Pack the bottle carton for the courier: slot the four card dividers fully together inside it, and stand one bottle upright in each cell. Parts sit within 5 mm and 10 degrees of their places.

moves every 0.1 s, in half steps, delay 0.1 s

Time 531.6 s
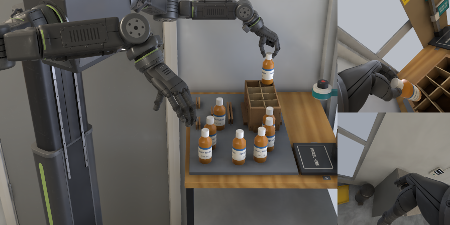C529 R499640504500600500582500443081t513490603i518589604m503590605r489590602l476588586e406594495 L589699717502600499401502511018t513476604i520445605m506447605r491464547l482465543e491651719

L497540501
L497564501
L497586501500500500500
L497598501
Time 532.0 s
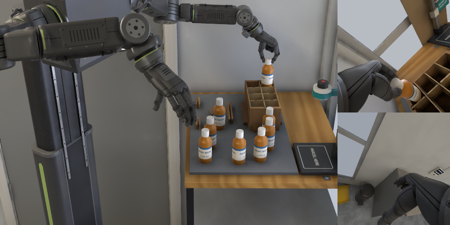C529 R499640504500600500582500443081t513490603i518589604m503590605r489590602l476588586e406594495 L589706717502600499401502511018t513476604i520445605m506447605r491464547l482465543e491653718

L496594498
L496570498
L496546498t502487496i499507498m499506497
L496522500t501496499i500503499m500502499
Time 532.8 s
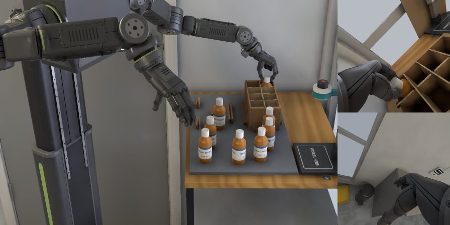C529 R499640504500600500582500443081t513490603i518589604m503590605r489590602l476588586e406594495 L589724717502600499401502511021t513478604i520443606m506445605r491464547l482465543e495660711

Lt500506500i500495500m500493500r500501501l500500501
Lt500506500m500493500
Lr500502505l500501503
Lt500502500r500501504l501502505
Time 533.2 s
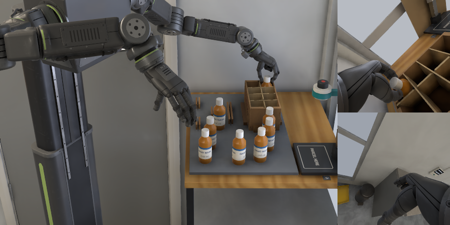C529 R499640504500600500582500443081t513490603i518589604m503590605r489590602l476588586e406594495 L589725717502600499401502511032t513483604i520438606m506438605r491465548l481465543e495660711

L498494499
L498478499r500501504l500500503
L495456497r500501504l500500501
L479430484r500501503l500500501
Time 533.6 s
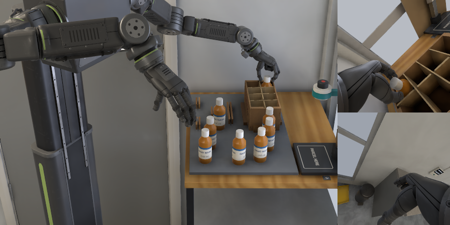C529 R499640504500600500582500443081t513490603i518589604m503590605r489590602l476588586e406594495 L589724717502600499401502511034t513484604i520438606m506437605r491466552l482467548e495660711

L459418465500498500500l501500501
L430428441
L407448424500496500500l500500501
L394470411500494500500r500499500
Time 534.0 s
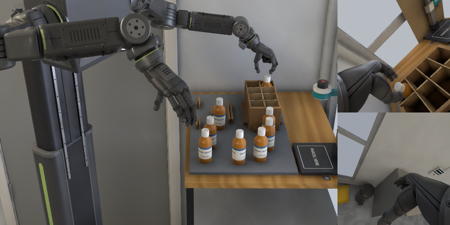C529 R499640504500600500582500443081t513490603i518589604m503590605r489590602l476588586e406594495 L584713713502600499401502510034t513484604i520437606m506437605r492467555l482467549e487656717

L389486407500492500500
L387496406500492500500
L387502406499492502500
L387506406497494501500
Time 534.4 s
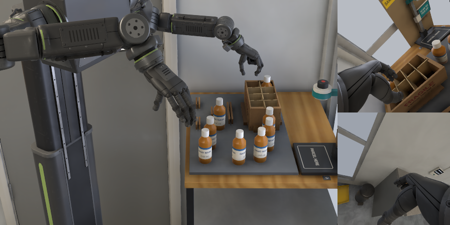C529 R499640504500600500582500443081t513490603i518589604m503590605r489590602l476588586e407594495 L567709698503600500400503506034t513484604i520437606m506437605r492466555l482467550e470661717

L388510404497494501500
L393518408
L401524414500496500500
L423532433
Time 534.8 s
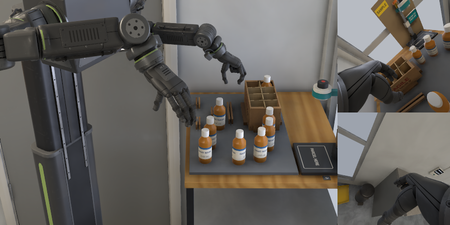C529 R499640504500600500582500443081t513490603i518589604m503590605r489590602l476588586e407594495 L550711683503600500400503503034t513484604i520437606m506437605r492466555l482467550e455667711

L446534455
L472526476
hold
hold
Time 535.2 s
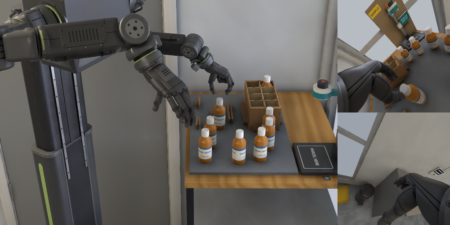C529 R499640504500600500582500443081t513490603i518589604m503590605r489590602l476588586e407594495 L539716674503600501400503502034t513484604i520437606m506437605r492466555l482467550e446670705

hold
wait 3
L499500502
L500500504
hold
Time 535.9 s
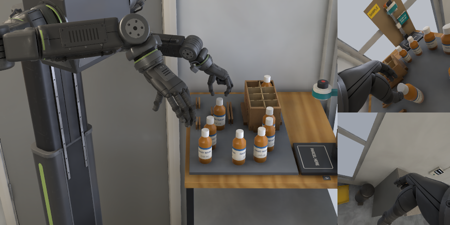C529 R499640504500600500582500443081t513490603i518589604m503590605r489590602l476588586e407594495 L539717674502600500400502502034t513484604i520437606m506437605r492466555l482467550e446670705

L498500504
hold
hold
L499512502
L498526504499498502500
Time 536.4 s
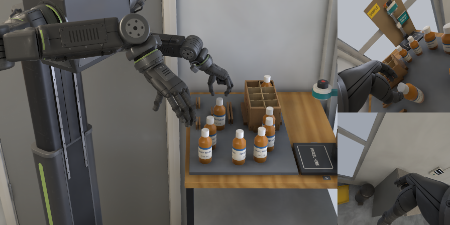C529 R499640504500600500582500443081t513490603i518589604m503590605r489590602l476588586e407594495 L539717674502600500400502502034t513484604i520437605m506437605r492466555l482467550e446670705

L498538504
L498540504t500497500i500503500m500502500
L497534501t500492500i500509500m500508500
L497524501t500496500i500504500m500504500
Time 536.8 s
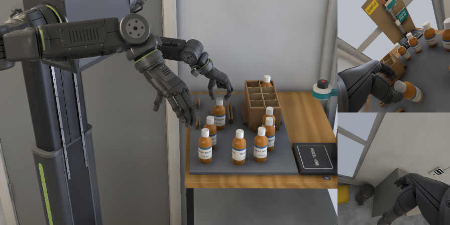C529 R499640504500600500582500443081t513490603i518589604m503590605r489590602l476588586e407594495 L539722674502600500400502501032t513483604i520439606m506438605r492466555l482467550e445672703

L497514501t500494499i499503499m500503499
Lt500499500i500503500m500502500
L499502502t500497500i500505500m500504500
Lt500502500i500499500e502496505
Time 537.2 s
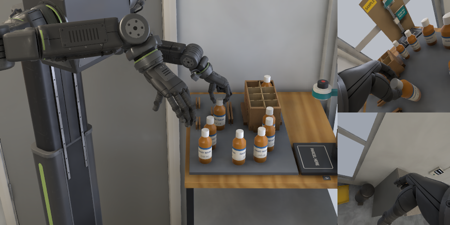C529 R499640504500600500582500443081t513490603i518589604m503590605r489590602l476588586e407594495 L539725674502600500400502501022t513478604i520443605m506443605r492466555l482467550e445672702

Lt499500500i500501499
Lt501492498i499505498
Lt501486497i499509498m499505498r500500497l501500498
Lt501489497i499506499m499504498
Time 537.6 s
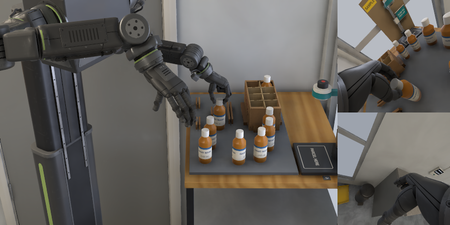C529 R499640504500600500582500443081t513490603i518589604m503590605r489590602l476588586e407594495 L539725674502600500400502501020t513478604i520445605m506446605r492466555l482467550e446672703

Lt501489497i499507499m500504498
L497490501t501489497i499507498r500500498l501500498
L499472502r500500498
L503444503r500500498l500500498
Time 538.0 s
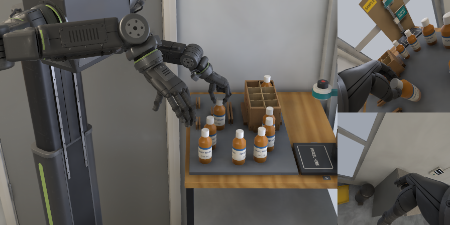C529 R499640504500600500582500443081t513490603i518589604m503590605r489590602l476588586e407594495 L539725674502600500400502501019t512477604i520445605m505446604r492466552l482467547e446672703

L507414510
L518394524r500500498l500500498
L532388541t502487497i499508498m499504499r500500498
L551398561t502485496i499509498m499505498l500499498
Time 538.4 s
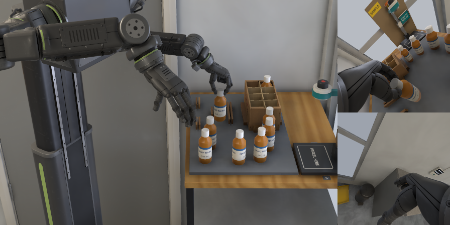C529 R499640504500600500582500443081t513490603i518589604m503590605r489590602l476588586e407594495 L541711677502600500400502501018t512477604i520445605m506446604r492466550l482467545e449667709

L565418579t502484495i498510497m500506498r500499498
L576440593e563456549
L584460600t502483495i498512496m500507497l500499499e564460543
L586474604499500497500r500499499e565462535
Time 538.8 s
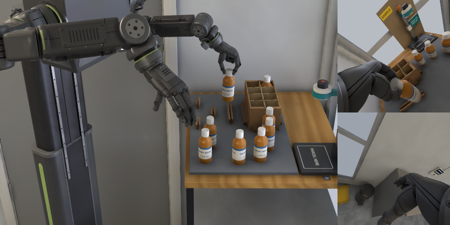C529 R499640504500600500582500443081t513490603i518589604m503590605r489590602l476588586e407594495 L552699689501600500400501501018t512476604i520445606m505447604r492465548l482466543e459660717

L587486607
L586494604
L584502600
L572508588
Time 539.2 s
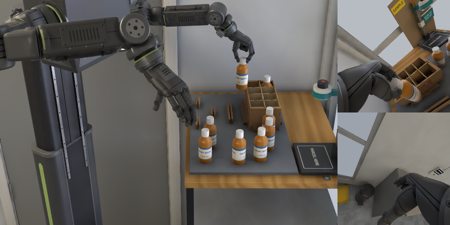C529 R499640504500600500582500443081t513490603i518589604m503590605r489590602l476588586e406594495 L564697704501600499400501501017t512476604i521446605m505447604r492465547l482465543e467656720

L554512569
L534512545
L516508523
hold
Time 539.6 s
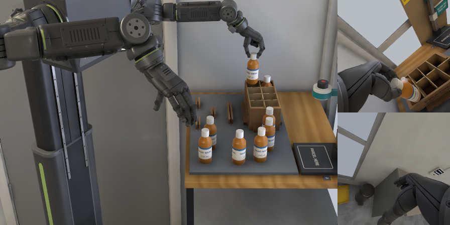C529 R499640504500600500582500443081t513490603i518589604m503590605r489590602l476588586e406594495 L575698716502600499400502501017t512476604i521446605m505447604r492465547l482465543e476654721

hold
L496498500
hold
hold
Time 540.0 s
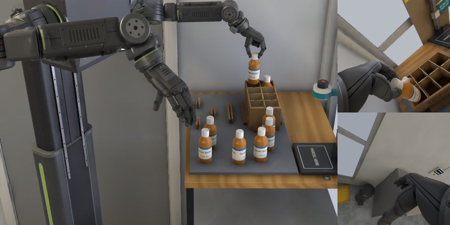C529 R499640504500600500582500443081t513490603i518589604m503590605r489590602l476588586e406594495 L576699717502600499400502501017t512476604i521446605m505447604r492465547l482465543e477654721

hold
L496498498t503483494i498512496m500506498r499499500
L495496497
hold
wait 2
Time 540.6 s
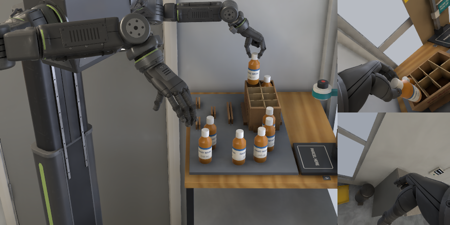C529 R499640504500600500582500443081t513490603i518589604m503590605r489590602l476588586e407594495 L576699717502600499400502501017t512476604i521446605m505447604r491464547l482465543e477654721

L498506499498500499500
L500514500
L498526499
L498538499498500499500
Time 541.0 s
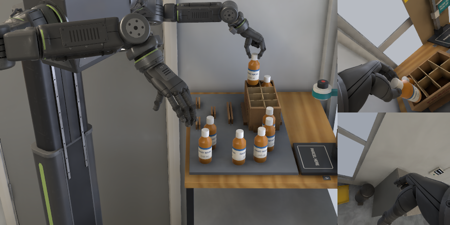C529 R499640504500600500582500443081t513490603i518589604m503590605r489590602l476588586e407594495 L576700717502600499400502501017t512476604i521446605m505447604r491464547l482465543e477654721

L497564501
L497586501
L497598501
L496594498
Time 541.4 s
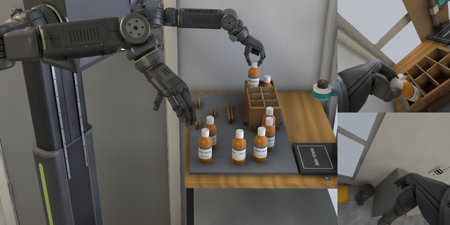C529 R499640504500600500582500443081t513490603i518589604m503590605r489590602l476588586e406594495 L576709717502600498400502501017t512476604i521446605m505447605r491464547l482465543e478657719

L496572498
L496546500t502487497i498510497m500504499
L497522501t501496499i499503499m500501499
L496510500t500501500i500499500m500499500
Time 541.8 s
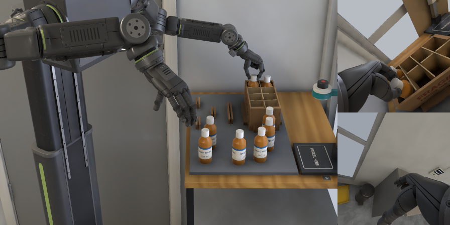C529 R499640504500600500582500443081t513490603i518589604m503590605r489590602l476588586e406594495 L576724717502600498400502501018t512477604i521446605m505447605r491464547l482465543e480662715

Lt500501500i500498500
Lt500501500i500498500m500498500
L499502502t500502500i500498500m500497500
Lt500506500i500494500m500493500r500501501l500500501
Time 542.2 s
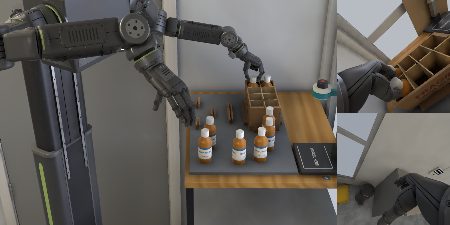C529 R499640504500600500582500443081t513490603i518589604m503590605r489590602l476588586e407594495 L576724717503600498400503501022t512479604i521443605m505445604r491464547l482465543e480662715

Lm500493501
Li499496500r500502505l501502504
Lt500501500r500501504l500501503
L498486499l501501505
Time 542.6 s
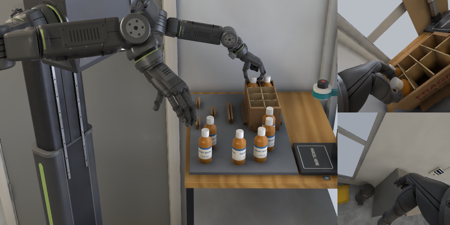C529 R499640504500600500582500443081t513490603i518589604m503590605r489590602l476588586e406594495 L576725717502600498400503501033t512484604i520438606m505438605r491466550l482466545e480662715

L498468499r500500502
L491444487500504500500l501501502
L476426467500510500500r500500502l500500501
L457424436501514498500l500500501
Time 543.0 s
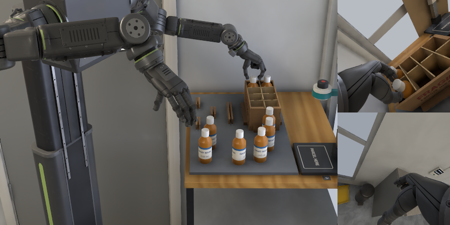C529 R499640504500600500582500443081t513490603i518589604m503590605r489590602l476588586e406594495 L576721717503600498400503501034t512484604i520438605m505438605r491466553l482467549e479661716

L440440411501518498500r500500502
L430460390500518500500
L425478381500520500500
L422490378499520502500e448510494
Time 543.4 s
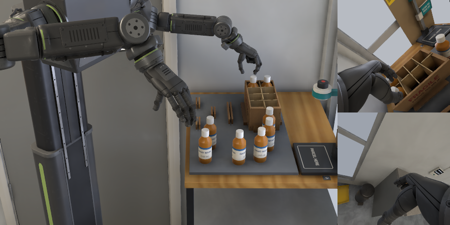C529 R499640504500600500582500443081t513490603i518589604m503590605r489590602l476588586e407594495 L568710705503600499401503510034t512484604i520438605m505438605r491466555l482467550e470660718

L420498377500520500500
L420500377500520500500
L420502377500520500500
L421502375499520502500
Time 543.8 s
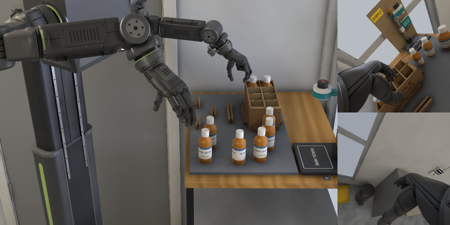C529 R499640504500600500582500443081t513490603i518589604m503590605r489590602l476588586e407594495 L556709685503600499402503521034t512484604i520438605m505438605r491466555l482467550e461662716

L421504375499520502500
L423508376499520502500
L422510378500520500500
L423516381500520500500
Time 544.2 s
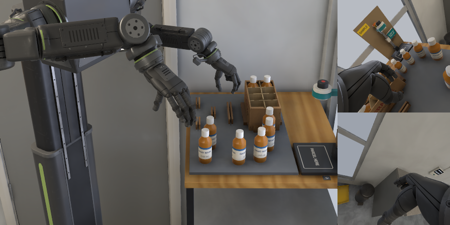C529 R499640504500600500582500443081t513490603i518589604m503590605r489590602l476588586e407594495 L542710663502600500405502532034t512484604i520438605m505438605r491466555l482467550e455668710

L426520384498518499500
L437526403497516501500
L452530427497514501500
L472526456
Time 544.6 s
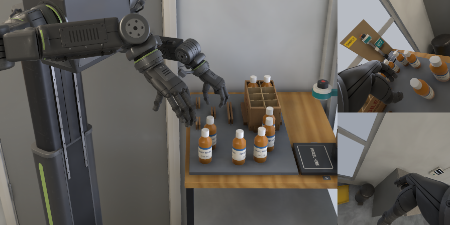C529 R499640504500600500582500443081t513490603i518589604m503590605r489590602l476588586e407594495 L531713646503600500409503540034t512484604i520438605m505438605r491466555l482467550e451673704

L485518480
L494508493500502500500
hold
hold
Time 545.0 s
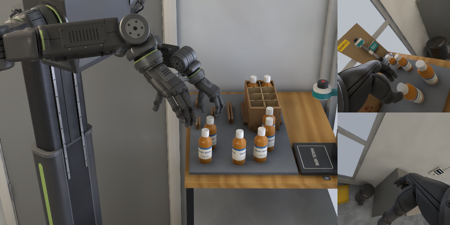C529 R499640504500600500582500443081t513490603i518589604m503590605r489590602l476588586e407594495 L528717641503600499410503544034t512484604i520438605m505438605r491466555l482467550e450674701

hold
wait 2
L500500504
hold
L500500504
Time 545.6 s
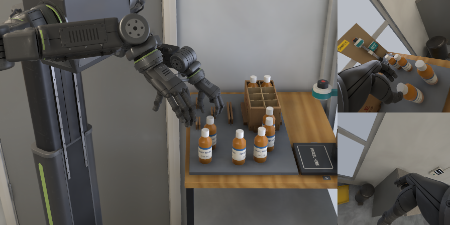C529 R499640504500600500582500443081t513490603i518589604m503590605r489590602l476588586e407594495 L528717641503600499410503544034t512484604i520438605m505438605r491466555l482467550e450674701

hold
hold
L501510503
L502522505499498502500
L502536505
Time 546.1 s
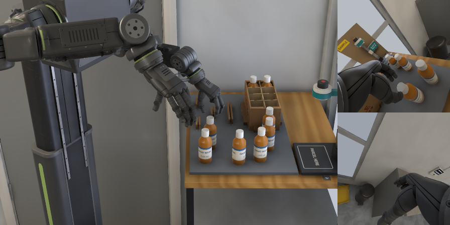C529 R499640504500600500582500443081t513490603i518589604m503590605r489590602l476588586e407594495 L528717641503600499410503544034t512484604i520438605m505438605r491466555l482467550e450674701

L501540503t500498500i500503500m500503500
L499534502t500492500i500509500m500509500
L499524502t501498500i500502500m500501500
L499514502t501492499i500504499m500503499l500500499
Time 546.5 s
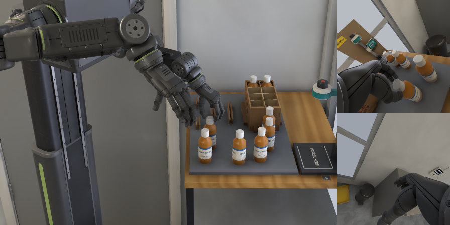C529 R499640504500600500582500443081t513490603i518589604m503590605r489590602l476588586e407594495 L529723641502600499410502544028t512481604i520441606m505441606r491466555l482467550e449675700

Lt500498500i500505500m500504500l501500500
Lt500497500i500505500m500505500
Lt500503500i500499500m500505500l500500501
Lt501494499i499502499m500501499
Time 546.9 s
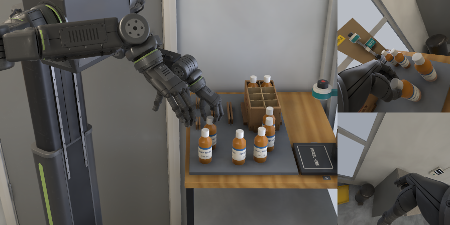C529 R499640504500600500582500443081t513490603i518589604m503590605r489590602l476588586e407594495 L529725641502600499410502544021t512479604i520445606m505446605r491466555l482467550e449675700

Lt502487497i499505498m500503498r500500498l500500498
L497490501t501489498m500501499
L497470501t501489497m500503498r500500497
L504442506i499507498m500504498l501500498
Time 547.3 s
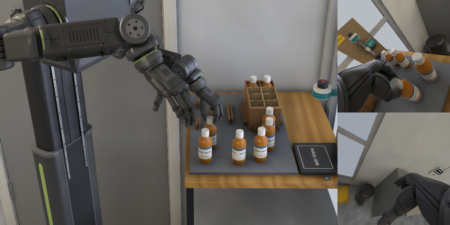C529 R499640504500600500582500443081t513490603i518589604m503590605r489590602l476588586e407594495 L529724641502600499410502544019t513477604i520444605m505446605r491466553l482467548e449675700

L514410517500498500500t501489497i499508498m500505498r500500498
L531394534500496500500t501488497i499509498r500500498l501500498
L550394554500494500500t501486496m499506498r500500498l500500498
L569408574500492500500t502484495i499510497m499507498r500500498
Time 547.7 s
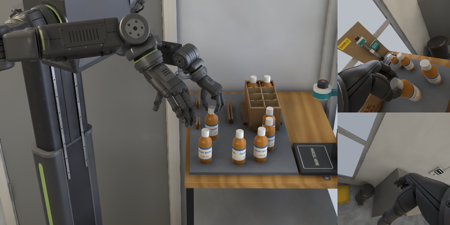C529 R499640504500600500582500443081t513490603i518589604m503590605r489590602l476588586e407594495 L531713643502600499410502543018t513476604i520445605m506446604r492466551l483467547e452673703

L582428589500490500500t502483495r500500498l500500498
L592444597501486498500i498511497r500499498
L594460601501484498500l500499498
L598472603499484497500
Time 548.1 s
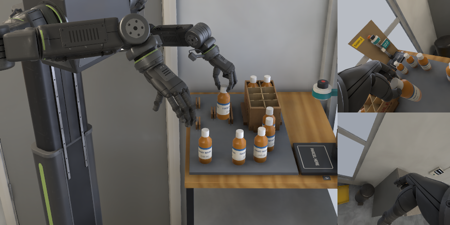C529 R499640504500600500582500443081t513490603i518589604m503590605r489590602l476588586e406594495 L545699658501600499407502537017t512476604i520445606m505448605r492466549l482467544e464667712

L597480604500484500500
L599488605501484498500r500499499l500499499
L598492607501484498500
L600498608501486498500
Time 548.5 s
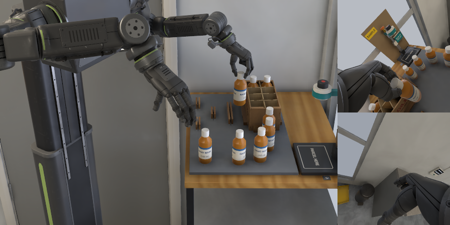C529 R499640504500600500582500443081t513490603i518589604m503590605r489590602l476588586e406594495 L559697673501600499405502530017t512476604i520445606m505448605r492465548l482466543e470665714

L600500608501486498500
L597502604501488498500
L594504601503490499500
L582508589
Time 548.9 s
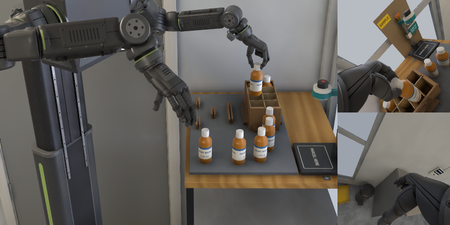C529 R499640504500600500582500443081t513490603i518589604m503590605r489590602l476588586e406594495 L578697692502600498402502522017t512476604i520445606m505448605r492465547l482465542e484660715

L564512571503496499500
L540512547
hold
hold
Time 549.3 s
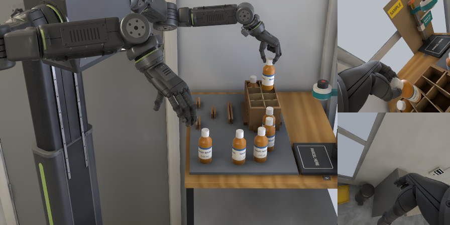C529 R499640504500600500582500443081t513490603i518589604m503590605r489590602l476588586e406594495 L588698703501600498402502520017t512476604i520445606m505448605r492465547l482465542e491657715

hold
L497498501
hold
hold
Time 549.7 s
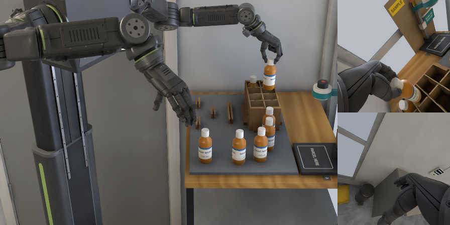C529 R499640504500600500582500443081t513490603i518589604m503590605r489590602l476588586e406594495 L589699704502600499402502519017t512476604i520445606m505447605r492465547l482465542e491657715

L496506500
L494514499499500497500
L494528499
L496538498
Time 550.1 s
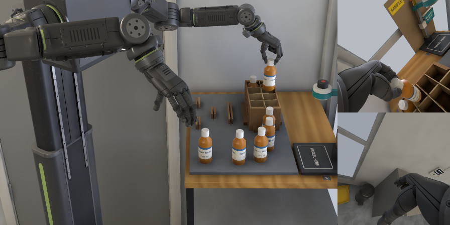C529 R499640504500600500582500443081t513490603i518589604m503590605r489590602l476588586e406594495 L589700704502600499402502519017t512476604i520445606m505447605r492465547l482465542e491657715

L496564498498500499500
L496588498
L496598498
L496594498
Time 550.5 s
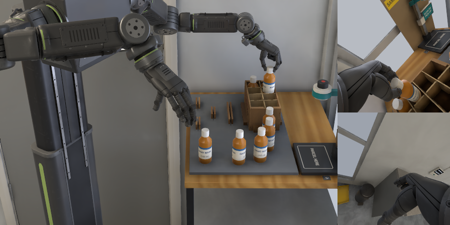C529 R499640504500600500582500443081t513490603i518589604m503590605r489590602l476588586e406594495 L589712704503600498402503519017t512476604i520445606m505447605r492465547l482465542e491662711

L497570501t502483494i498512496m500505498r500499500
L497546501t501487496i499509497m500504499
L497524501t500495499i500503499m500501500r499500500
L496512500t500501500i500499500m500499500r500501500
